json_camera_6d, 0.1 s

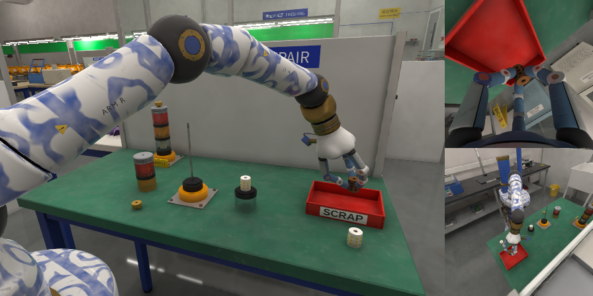R 315 81 662, 48 83 27, 88 -45 -17, 20, tips 0 -14 146, 17 10 147, -18 10 147. Base. Camera 389, -3 -94 -33
{"arm": {"position": [0.315, 0.081, 0.662], "rotation": [0.022, -0.321, 0.947, 0.876, -0.450, -0.173], "gripper": 0.020, "thumb": [0.000, -0.014, 0.146], "index": [0.017, 0.010, 0.147], "middle": [-0.018, 0.010, 0.147]}, "base": [0.000, 0.000, 0.000]}

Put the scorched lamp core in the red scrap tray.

{"arm": {"position": [0.317, 0.083, 0.663], "rotation": [0.032, -0.324, 0.945, 0.873, -0.451, -0.184], "gripper": 0.006, "thumb": [0.000, -0.010, 0.144], "index": [0.003, 0.005, 0.141], "middle": [-0.003, 0.006, 0.140]}, "base": [0.000, 0.000, 0.000]}
